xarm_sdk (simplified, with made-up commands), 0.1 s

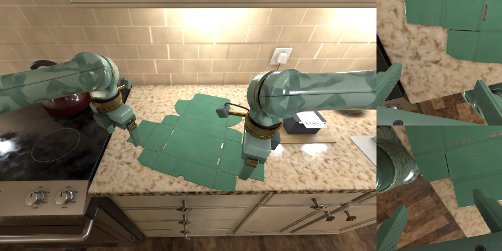R 365 -151 143, 1 0 -100, 95 -30 1, 90. L 457 204 130, -1 0 -100, -48 -88 0, 99. Base. Head 0 46. Camera 131 1 511, 70 0 -72, 0 -100 0
right.set_servo_cartesian([365.1, -150.6, 142.7, 179.3, 0.1, 72.3])
right.set_gripper_position(692)
left.set_servo_cartesian([457.3, 203.6, 130.4, 179.7, 0.4, -28.7])
left.set_gripper_position(765)
base.move(0.0, 0.0, 0.0)
head.move(0.0, 45.8)

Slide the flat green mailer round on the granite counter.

right.set_servo_cartesian([364.4, -149.2, 142.5, 179.5, -0.3, 71.3])
left.set_servo_cartesian([475.3, 195.6, 131.6, 180.0, 0.0, -43.7])
left.set_gripper_position(734)
base.move(0.2, 0.1, 0.0)
